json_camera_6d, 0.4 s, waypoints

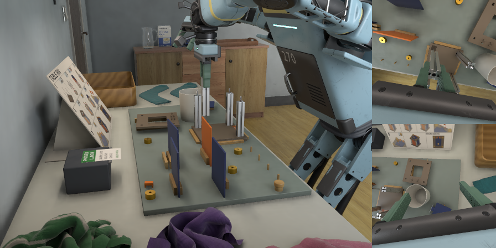R -13 -315 1415, -48 88 2, -47 -27 84, 110. L 60 -128 1097, 2 95 32, -20 -31 93, 21. Base. Camera 449, -2 -95 -32
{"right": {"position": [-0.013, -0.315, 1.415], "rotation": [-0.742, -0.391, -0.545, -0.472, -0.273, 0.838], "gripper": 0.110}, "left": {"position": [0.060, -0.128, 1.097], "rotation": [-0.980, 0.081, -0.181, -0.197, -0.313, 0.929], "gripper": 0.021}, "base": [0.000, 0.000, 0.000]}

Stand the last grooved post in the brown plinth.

{"right": {"position": [-0.013, -0.314, 1.416], "rotation": [-0.742, -0.390, -0.546, -0.472, -0.275, 0.838], "gripper": 0.110}, "left": {"position": [0.062, -0.059, 1.120], "rotation": [-0.980, 0.082, -0.182, -0.199, -0.314, 0.928], "gripper": 0.011}, "base": [0.000, 0.000, 0.000]}
